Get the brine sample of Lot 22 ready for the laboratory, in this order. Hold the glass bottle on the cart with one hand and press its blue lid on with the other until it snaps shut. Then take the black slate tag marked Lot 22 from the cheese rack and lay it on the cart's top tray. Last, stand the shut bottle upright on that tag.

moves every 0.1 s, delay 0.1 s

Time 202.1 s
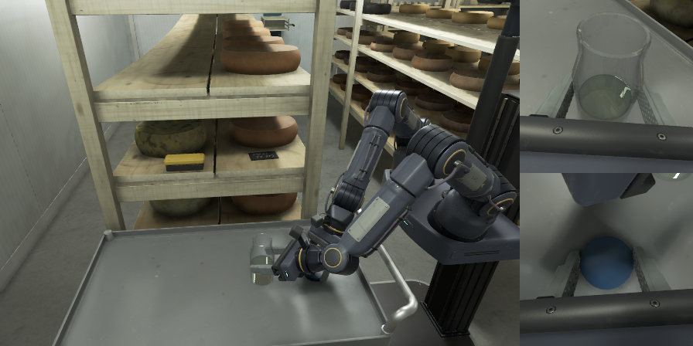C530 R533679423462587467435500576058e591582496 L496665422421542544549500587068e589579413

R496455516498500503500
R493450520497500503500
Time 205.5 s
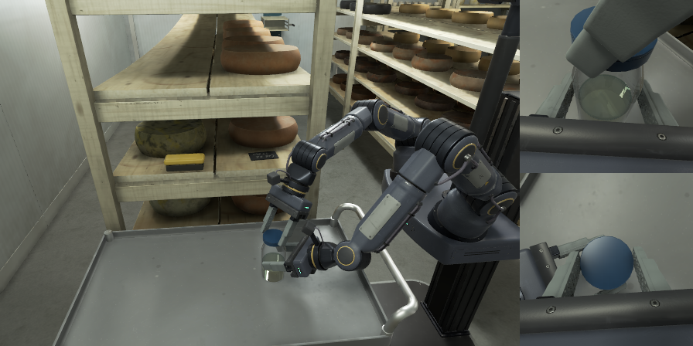C530 R504648423461585466434500575058e579591501 L503665425421542544548500588068e593576412

R501517503
R501518503
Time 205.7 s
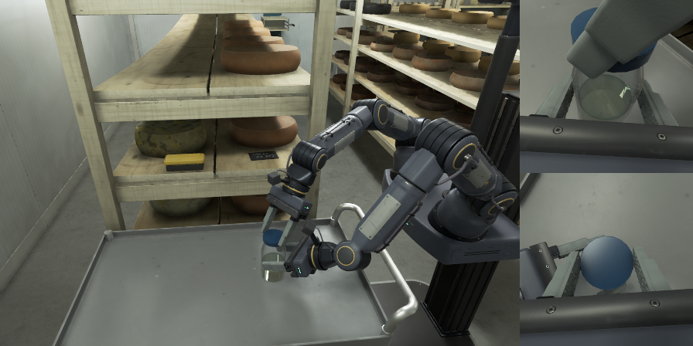C530 R504648423460585465434500575058e579591501 L503665425421542544548500588068e593576412

hold
hold
R501514503
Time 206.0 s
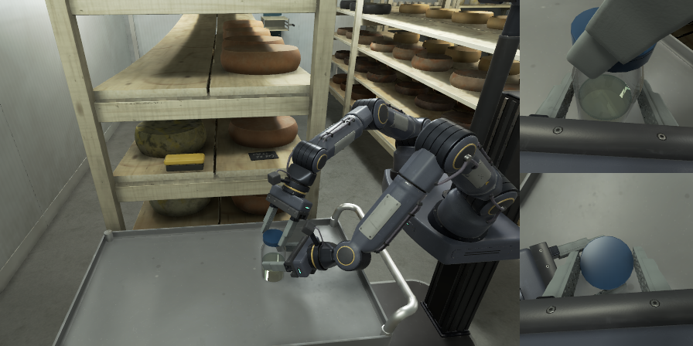C530 R504648423460585465434500575058e579591501 L503665425421542544548500588068e592576412

R501509502
R501505502
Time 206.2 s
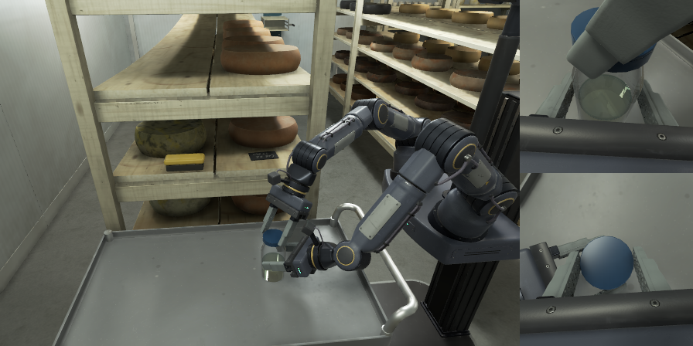C530 R504648423460585465434500575058e579591501 L503665425421542544548500588068e592576412

R501501502
R501499502
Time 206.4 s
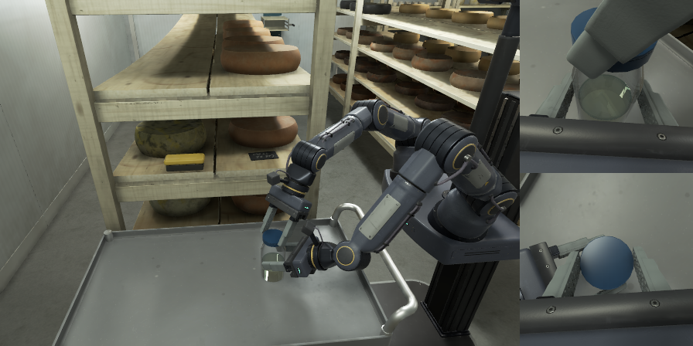C530 R504648423461586466434500575058e579592501 L503665425421542544548500588068e593576412

R501497502
R502496502
